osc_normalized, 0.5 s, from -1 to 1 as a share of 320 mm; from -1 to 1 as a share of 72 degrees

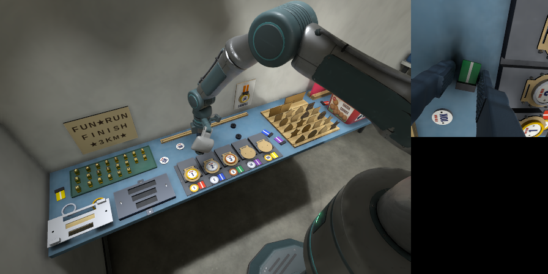R 652 41 14, -9 5 -99, -88 47 10, 38. Base. Camera 195 440 733, 51 -46 -73, -67 -74 0

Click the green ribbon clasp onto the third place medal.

[0.001, 0.001, 0.014, 0.000, 0.000, 0.000, 0.50, 0.000, 0.000, 0.000]
